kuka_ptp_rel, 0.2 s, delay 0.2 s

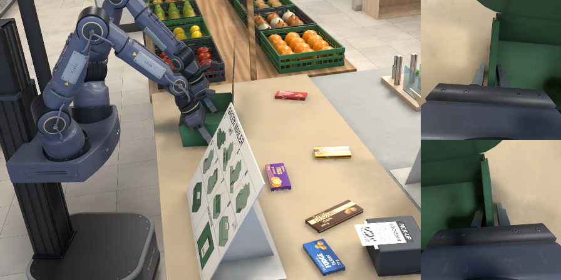R joints -28 41 -21 101 -25 21 29, 557 -118 26, 42 3 -91, 5 -100 -1, 24. L joints -33 40 -26 105 -28 20 39, 542 131 25, 42 3 -91, 6 -100 -1, 24. Torso joints 404. Base. Camera 797 -1678 859, -13 87 -47, 99 11 -9

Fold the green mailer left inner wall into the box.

R: PTP_REL {A1 -0.03, A2 -0.03, A3 -0.07, A4 0.13, A5 -0.02, A6 -0.22, A7 0.08}
R: GRIP(17.9)
L: PTP_REL {A1 0.15, A2 -0.05, A3 0.11, A4 -0.04, A5 0.04, A6 0.14, A7 -0.08}
L: GRIP(18.6)
